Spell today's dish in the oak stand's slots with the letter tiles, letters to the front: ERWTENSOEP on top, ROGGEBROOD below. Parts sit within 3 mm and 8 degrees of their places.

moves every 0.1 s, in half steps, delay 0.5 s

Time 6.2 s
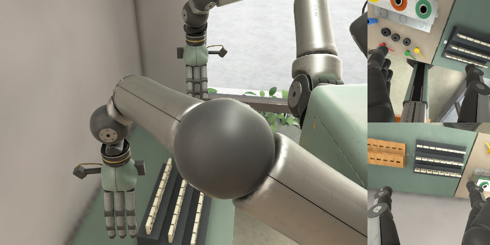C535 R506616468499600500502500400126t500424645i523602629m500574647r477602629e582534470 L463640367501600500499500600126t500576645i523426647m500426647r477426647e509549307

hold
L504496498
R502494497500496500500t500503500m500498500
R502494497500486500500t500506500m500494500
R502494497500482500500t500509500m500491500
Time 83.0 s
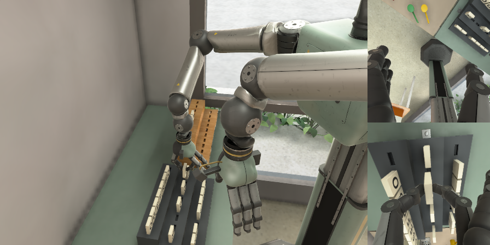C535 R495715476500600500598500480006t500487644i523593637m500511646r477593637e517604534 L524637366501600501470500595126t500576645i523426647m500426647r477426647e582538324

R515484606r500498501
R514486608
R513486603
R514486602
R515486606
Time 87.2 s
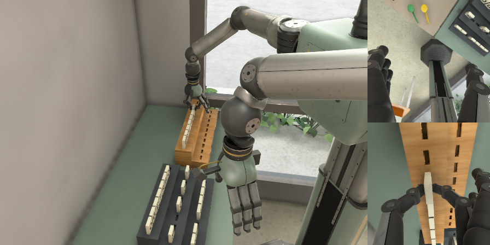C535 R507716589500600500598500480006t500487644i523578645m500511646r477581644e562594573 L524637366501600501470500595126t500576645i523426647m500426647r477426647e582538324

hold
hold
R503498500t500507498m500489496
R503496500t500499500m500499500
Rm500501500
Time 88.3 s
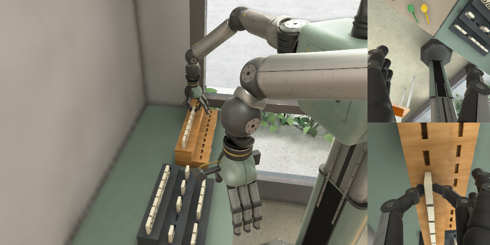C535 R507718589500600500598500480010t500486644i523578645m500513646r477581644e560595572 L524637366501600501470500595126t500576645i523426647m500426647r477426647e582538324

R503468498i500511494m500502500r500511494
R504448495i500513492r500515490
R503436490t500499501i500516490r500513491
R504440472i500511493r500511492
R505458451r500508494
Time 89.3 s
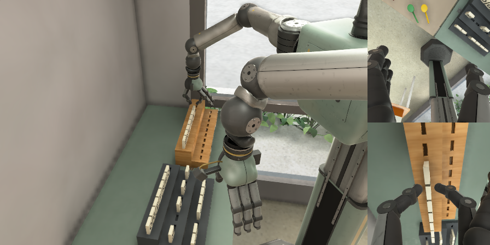C535 R508706587500600500598500480020t500480645i523596634m500518646r477597633e569592575 L524637366500600501470500595126t500576645i523426647m500426647r477426647e582538324

R510522397
R509522396r500502498
R508520398
R508520394
R508520398
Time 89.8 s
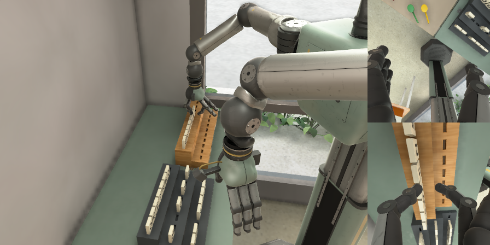C535 R509706560500600500598500480021t500480645i523602629m500518646r477600632e569592575 L524637366501600501470500595126t500576645i523426647m500426647r477426647e582538324

R507522397
R508522394e425518457
R507522397501500502500e421518449
R506520398e423522441
R510522397e427526437
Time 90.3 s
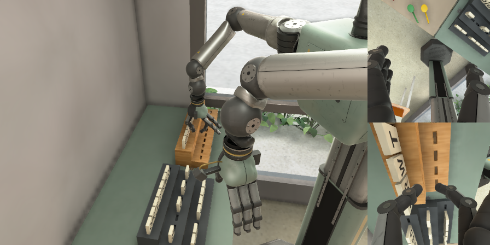C535 R510712534500600500598500480021t500480645i523602629m500519646r477603629e556594571 L524637366500600501470500595126t500576645i523426647m500426647r477426647e582538324

R509522396e430528430
R508522398e435532424
R507522400498500501500e441532419
R506524408
R505526421
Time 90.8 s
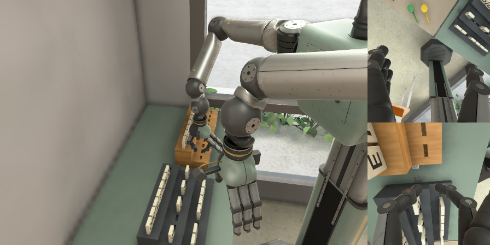C535 R512719503500600501598500480021t500480645i523602629m500519646r477602629e536600558 L524637366500600501470500595126t500576645i523426647m500426647r477426647e582538324

R505524451
R505520474
R503512490
hold
hold
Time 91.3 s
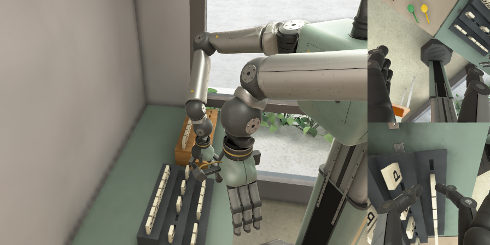C535 R514726476500600500598500480021t500480645i523602629m500519646r477602629e520608537 L524637366501600501470500595126t500576645i523426647m500426647r477426647e582538324

hold
hold
hold
hold
hold
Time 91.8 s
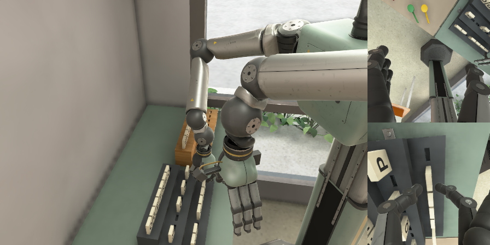C535 R514730471500600500598500480021t500480645i523602629m500519646r477602629e517613530 L524637366500600501470500595126t500576645i523426647m500426647r477426647e582538324

hold
R503512500
R503528500t500502500m500499500
R503534500t500505500m500496500
R504532502t500505500
R503524500t500505500m500496500
R503514500t500505500m500496500
Rt500505500m500496500
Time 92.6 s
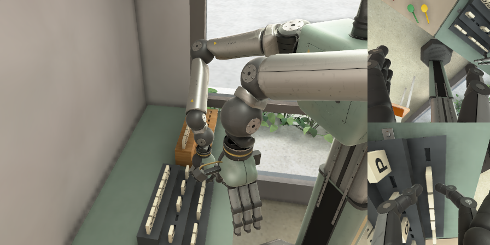C535 R514732471500600500598500479021t500480645i523602629m500519646r477602629e517613530 L524637366500600501470500595126t500576645i523426647m500426647r477426647e582538324

R503500500t500505500m500496500
Rt500503498m500496498
R503496500t500508496i500496504m500487494r500495504
R501486502t500513494i500494505m500479490r500494505
R500468500t500514494i500494505m500479490r500494505
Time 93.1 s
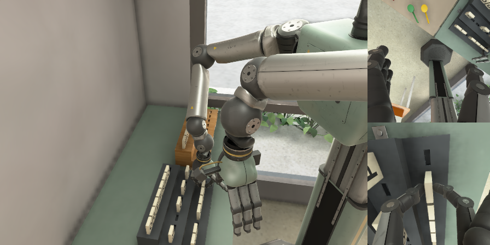C535 R514739471500600500598500480010t500486645i523602629m500514646r477602629e517618528 L524637366501600501470500595126t500576645i523426647m500426647r477426647e582538324

R502442499t500514494i500494505m500479490r500494505
R502420499i500494505r500494505e494454519
R501410504i500493505r500493505e497448522
R502412516i500494504r500493504e504450529
R500422543
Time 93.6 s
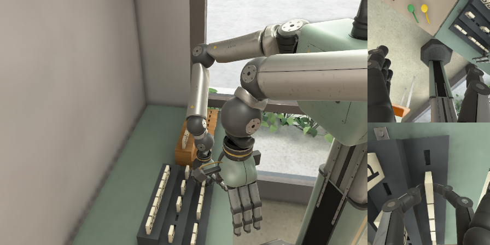C535 R514737472500600500598500479007t500488645i523599633m500512646r477598633e517617529 L524637365501600501470500595126t500576645i523426647m500426647r477426647e582538324

R499438568i500496503r500494504
R499454588i500495503r500493504
R500468600
R499476608i500499500r500497502
R498480607i500499500r500497501
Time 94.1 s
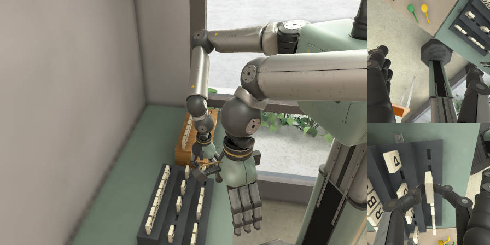C535 R514715474500600499598500480006t500488645i523590639m500512646r477589640e518606536 L524637365501600501470499595126t500576645i523426647m500426647r477426647e582538324

R498480604i500498501
R498480604i500496502r500499500
R498478604i500496502r500498501
R498480604
R498478607502500499500
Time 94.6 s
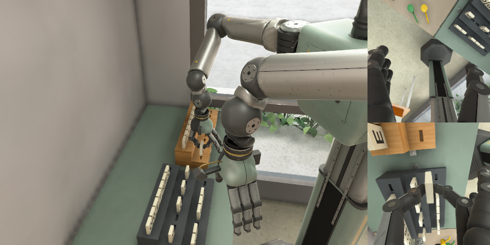C535 R513706497500600500598500480006t500488645i523585642m500512646r477582644e535597558 L524637366501600501470500595126t500576645i523426647m500426647r477426647e582538324

R500480603i500498501m500479490
R498480604e558500514
R498480607
R500478606500500500500
R500478606
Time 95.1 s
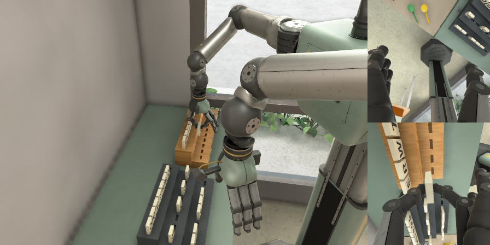C535 R512700530500600500598500480006t500488645i523581644m500512646r477578645e559593572 L524637366501600501470500595126t500576645i523426647m500426647r477426647e582538324

R498478604
R498478607
R498480604e504504499
R498484604
R498496597
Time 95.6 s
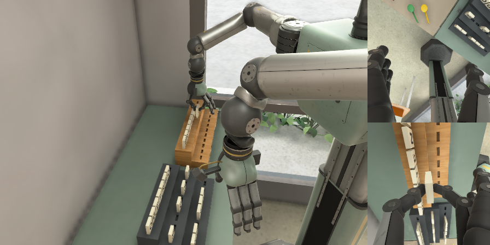C535 R511696556500600500598500480006t500488645i523579645m500512646r477578645e574592577 L524637366501600501470500595126t500576645i523426647m500426647r477426647e582538324

R499512586
R501536562
R502556536
R502570516
R502574503
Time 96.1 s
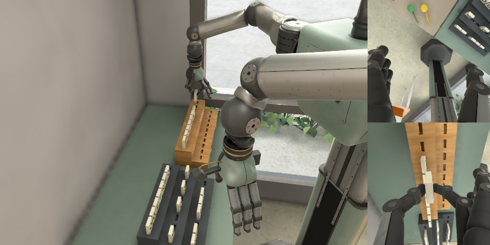C535 R510691588500600499598500480006t500488645i523579645m500512646r477578645e577592577 L524637366501600501470500595126t500576645i523426647m500426647r477426647e582538324

R503558498
R503536498
R504516499
hold
hold
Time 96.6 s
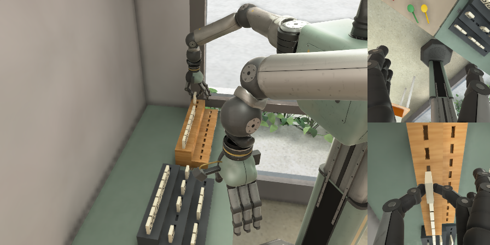C535 R509703601500600500598500480006t500488645i523579645m500512646r477578645e568593575 L524637366500600501470500595126t500576645i523426647m500426647r477426647e582538324

hold
hold
hold
R500504497
R502510496
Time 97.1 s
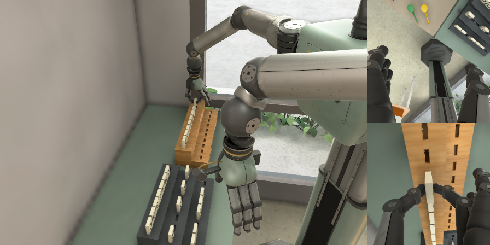C535 R509713600500600500598500480006t500488645i523579645m500512646r477578645e563594573 L524637366500600501470500595126t500576645i523426647m500426647r477426647e582538324

R502514496
R503512498
R500512497
R503512498
R503510498
R502506499
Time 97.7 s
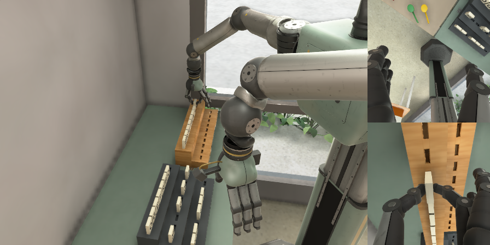C535 R509714600500600500598500480006t500488645i523579645m500512646r477578645e562594573 L524637366501600501470500595126t500576645i523426647m500426647r477426647e582538324

R502502499
hold
hold
hold
Rt500507497m500489496
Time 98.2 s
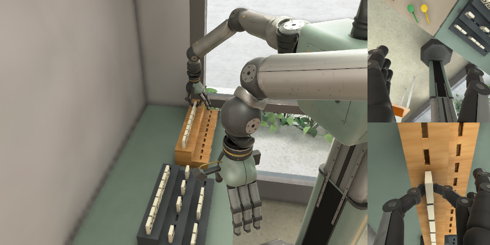C535 R509718600500600500598500480006t500488645i523579645m500512646r477578645e560596572 L524637366501600501470500595126t500576645i523426647m500426647r477426647e582538324

R502498499t500499500m500499500
Rm500501500
Rt500499500
R503498498m500501500
Rt500499500
Rt500495500i500502499m500504500r500502499
R502494499t500492500i500512493m500506500r500513493
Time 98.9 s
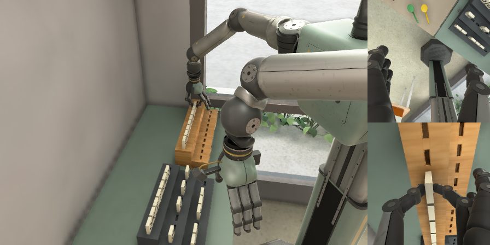C535 R509718600500600500598500480008t500487645i523579645m500513646r477578645e559596572 L524637366501600501470500595126t500576645i523426647m500426647r477426647e582538324

R502484499t500493500i500514492m500505500r500517490
R503468498t500496500i500514492m500502500r500517489
R504448495t500499500i500512491r500512491
R502434489i500508493m500499500r500509493
R496436471i500504497r500506495
R490448450i500504496r500504497
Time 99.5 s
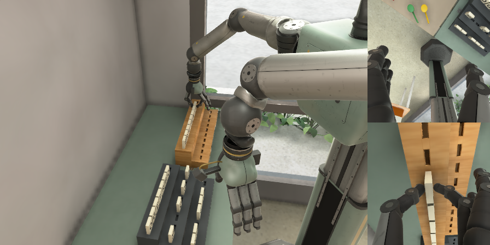C535 R509718600500600500598500480014t500485645i523580644m500516646r477579645e559596572 L524637366501600501470500595126t500576645i523426647m500426647r477426647e582538324

R482468426
R476484405i500505496
R475496396
R475504394
R476506395
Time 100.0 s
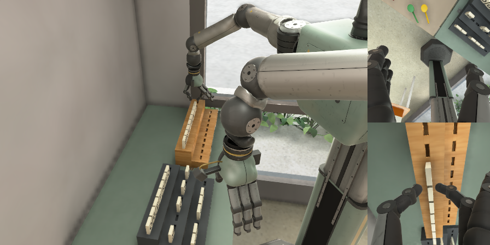C535 R509707598500600500598500480022t500479645i523596635m500519646r477600632e568592575 L524637366501600501470500595126t500576645i523426647m500426647r477426647e582538324

R477506397
R477506397
R476506398
R474506396
R474506396e434504469
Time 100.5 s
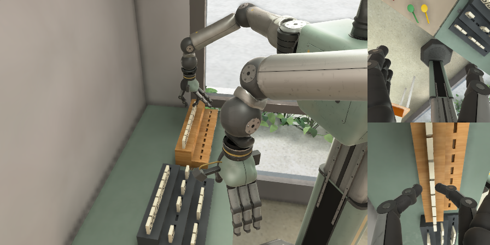C535 R502701575500600500598500480022t500479645i523602629m500519646r477603629e566592574 L524637366501600501470500595126t500576645i523426647m500426647r477426647e582538324

R474506396
R474504396
R478506398
R477504397
R476504395500500503500
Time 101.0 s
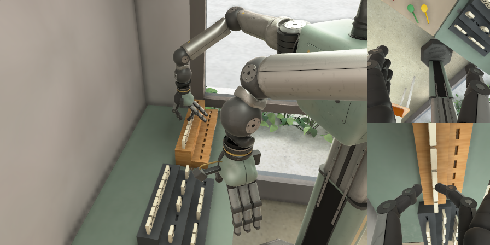C535 R495703547500600500598500480022t500479645i523603629m500519646r477603629e553594569 L524637366500600501470500595126t500576645i523426647m500426647r477426647e582538324

R475506394
R474506396
R474506396500500500500e435508421
R476506395
R474504396
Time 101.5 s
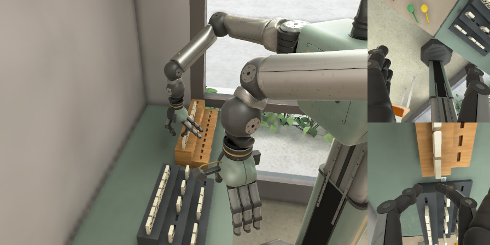C535 R487706516501600500598499480021t500480645i523603629m500519646r477603629e535596558 L524637366501600501470500595126t500576645i523426647m500426647r477426647e582538324

R476506395
R474504396
R476504398
R476506395
R476506398
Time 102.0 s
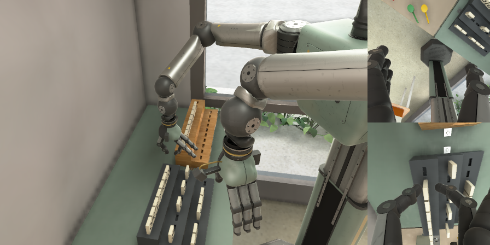C535 R480708488500600500598500480021t500480645i523603629m500519646r477603629e519599539 L524637366501600501470500595126t500576645i523426647m500426647r477426647e582538324

R476508398
R479510408
R483512420500500503500
R487516447
R494516472
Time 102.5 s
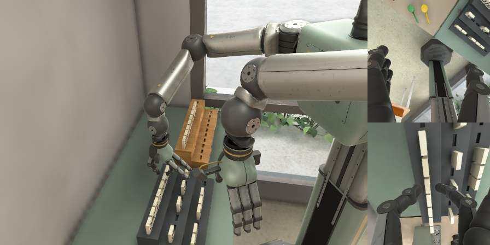C535 R473710459501600500598499480021t500480645i523603629m500519646r477603629e508604514 L524637366500600501470500595126t500576645i523426647m500426647r477426647e582538324

R498510491
hold
hold
hold
hold
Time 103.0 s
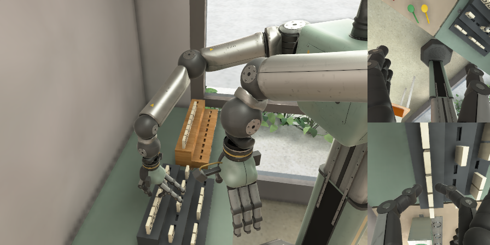C535 R467714436500600500598500480021t500480645i523603629m500519646r477603629e506609490 L524637365500600501470499595126t500576645i523426647m500426647r477426647e582538324

hold
R504498502
hold
hold
hold
